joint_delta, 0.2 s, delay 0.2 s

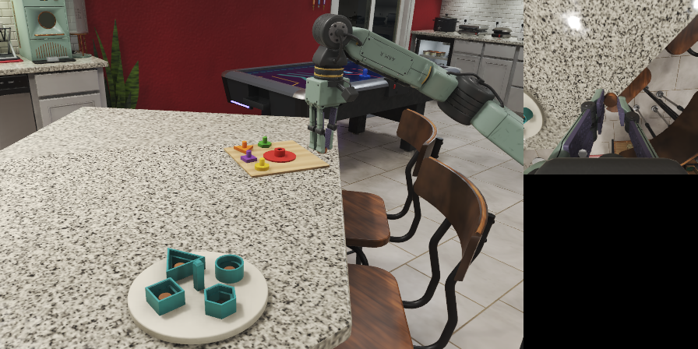R joints 74 115 -78 60 -73 112 -110, 669 -380 185, 0 0 -100, -98 -21 0, 21. Torso joints 619. Base. Camera 1167 493 514, -34 -86 -38, -93 36 2

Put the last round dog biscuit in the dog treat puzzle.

R498500499499499500500498 B549530501
